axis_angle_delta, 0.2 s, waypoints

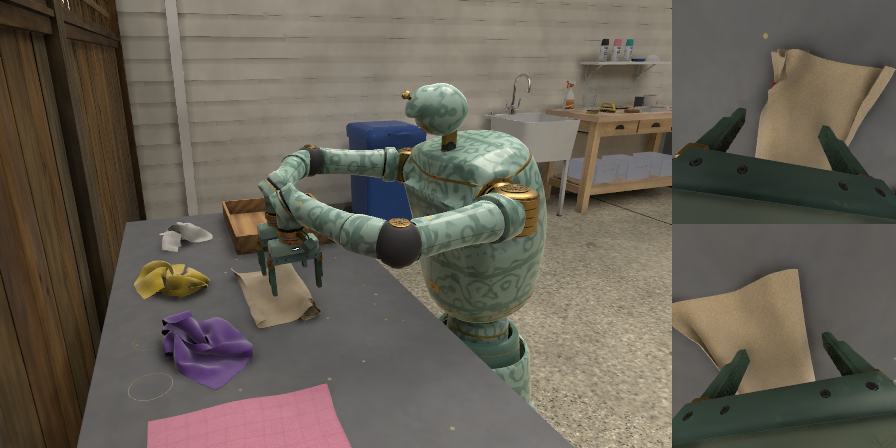R 577 -68 44, -6 0 -100, -100 0 6, 98. L 575 54 44, -5 0 -100, 100 -1 -5, 98. Base. Camera 821 1053 563, -31 -89 -33, -94 33 0

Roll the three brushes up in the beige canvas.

right position: 0.3 0.1 -1.2; rotation: 0.09 -0.99 -0.10 0.9
left position: 0.3 -0.1 -1.1; rotation: 0.02 -1.00 0.01 0.6
base: 0.0 0.0 0.0
